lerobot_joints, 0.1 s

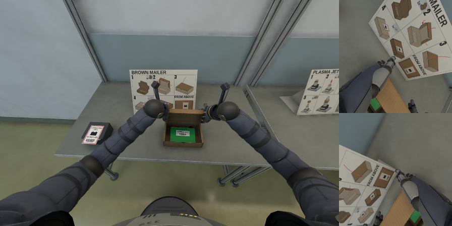R joints 29 39 -39 116 36 -71 144, 558 -116 1017, 45 80 -39, 37 -57 -73, 18, tips 55 104 74, 23 121 117, 4 154 102, -18 145 97, -39 121 88. L joints 34 13 -46 105 20 -80 144, 563 -45 1015, 39 -83 -40, -41 -55 73, 18, tips 55 -104 74, 23 -120 117, 4 -154 102, -17 -146 97, -38 -124 84. Torso joints 795. Base. Head 0 50. Camera 126 1 1502, 64 0 -77, 0 -100 0
{"right_j1.pos": 29.1, "right_j2.pos": 38.9, "right_j3.pos": -38.6, "right_j4.pos": 115.8, "right_j5.pos": 35.6, "right_j6.pos": -71.1, "right_j7.pos": 144.0, "right_grip.pos": 19, "right_thumb_x.pos": 55.4, "right_thumb_y.pos": 104.0, "right_thumb_z.pos": 74.4, "right_index_x.pos": 22.5, "right_index_y.pos": 120.7, "right_index_z.pos": 117.1, "right_middle_x.pos": 4.5, "right_middle_y.pos": 153.6, "right_middle_z.pos": 101.9, "right_ring_x.pos": -17.7, "right_ring_y.pos": 144.7, "right_ring_z.pos": 97.0, "right_little_x.pos": -39.5, "right_little_y.pos": 120.8, "right_little_z.pos": 87.9, "left_j1.pos": 33.8, "left_j2.pos": 12.6, "left_j3.pos": -45.8, "left_j4.pos": 105.1, "left_j5.pos": 20.1, "left_j6.pos": -79.9, "left_j7.pos": 143.5, "left_grip.pos": 19, "left_thumb_x.pos": 55.4, "left_thumb_y.pos": -103.6, "left_thumb_z.pos": 74.3, "left_index_x.pos": 22.8, "left_index_y.pos": -120.4, "left_index_z.pos": 117.2, "left_middle_x.pos": 4.0, "left_middle_y.pos": -153.6, "left_middle_z.pos": 101.5, "left_ring_x.pos": -17.4, "left_ring_y.pos": -145.6, "left_ring_z.pos": 96.6, "left_little_x.pos": -38.2, "left_little_y.pos": -124.0, "left_little_z.pos": 84.3, "t1.pos": 794.9, "forward.pos": 0.0, "left.pos": 0.0, "turn_left.pos": 0.0, "pan.pos": 0.1, "tilt.pos": 50.0}

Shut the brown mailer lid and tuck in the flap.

{"right_j1.pos": 20.6, "right_j2.pos": 41.3, "right_j3.pos": -39.3, "right_j4.pos": 121.5, "right_j5.pos": 22.2, "right_j6.pos": -61.8, "right_j7.pos": 147.8, "right_grip.pos": 18, "right_thumb_x.pos": 55.3, "right_thumb_y.pos": 104.2, "right_thumb_z.pos": 74.4, "right_index_x.pos": 23.5, "right_index_y.pos": 119.1, "right_index_z.pos": 117.7, "right_middle_x.pos": 4.6, "right_middle_y.pos": 153.3, "right_middle_z.pos": 102.1, "right_ring_x.pos": -17.7, "right_ring_y.pos": 145.0, "right_ring_z.pos": 96.8, "right_little_x.pos": -38.0, "right_little_y.pos": 127.0, "right_little_z.pos": 79.6, "left_j1.pos": 26.7, "left_j2.pos": 15.5, "left_j3.pos": -49.1, "left_j4.pos": 111.1, "left_j5.pos": 8.1, "left_j6.pos": -71.3, "left_j7.pos": 146.2, "left_grip.pos": 18, "left_thumb_x.pos": 55.3, "left_thumb_y.pos": -103.7, "left_thumb_z.pos": 74.2, "left_index_x.pos": 23.3, "left_index_y.pos": -118.4, "left_index_z.pos": 118.7, "left_middle_x.pos": 4.0, "left_middle_y.pos": -154.5, "left_middle_z.pos": 100.8, "left_ring_x.pos": -17.9, "left_ring_y.pos": -144.6, "left_ring_z.pos": 97.5, "left_little_x.pos": -37.7, "left_little_y.pos": -127.5, "left_little_z.pos": 79.4, "t1.pos": 794.3, "forward.pos": 0.0, "left.pos": 0.0, "turn_left.pos": 0.0, "pan.pos": 0.0, "tilt.pos": 50.0}
